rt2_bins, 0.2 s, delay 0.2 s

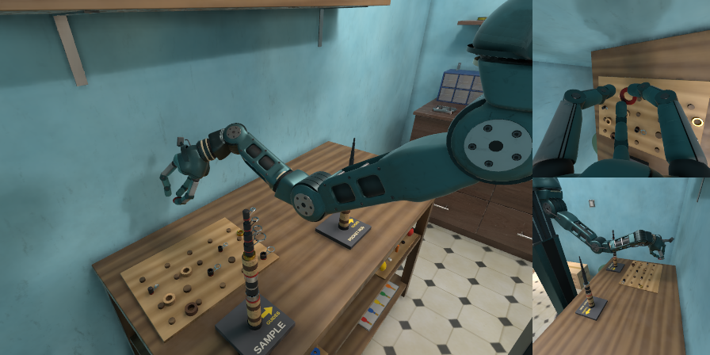R 739 53 190, 42 35 -84, -56 -62 -54, 23, tips 0 -19 152, 17 10 153, -18 10 153. Base. Camera 110 446 625, 53 -69 -49, -80 -60 -3

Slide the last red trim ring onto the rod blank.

0 123 124 134 128 128 128 242 128 128 128 128 127 128 128 128 128 128 128 128
